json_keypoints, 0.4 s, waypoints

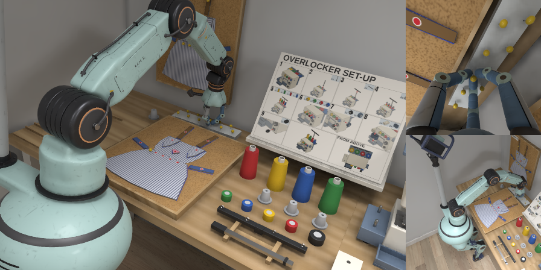R 613 -15 20, 9 10 -99, 100 -4 9, 6, tips 0 -11 145, 10 6 145, -9 5 145. Base. Camera -525 -574 668, 78 40 -49, 50 -86 9
{"arm": {"points": [602.2, -26.9, 139.4, 600.3, -15.0, 19.3, 626.0, -15.9, 21.5], "thumb": [0.0, -10.8, 145.5], "index": [10.3, 5.8, 145.2], "middle": [-8.9, 4.7, 145.1]}, "base": [0.0, 0.0, 0.000]}

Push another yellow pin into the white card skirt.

{"arm": {"points": [587.5, -25.9, 151.8, 584.0, -15.5, 31.7, 609.4, -16.4, 33.6], "thumb": [0.0, -10.2, 145.6], "index": [9.9, 6.3, 145.6], "middle": [-8.1, 4.9, 145.2]}, "base": [0.1, 0.0, 0.000]}
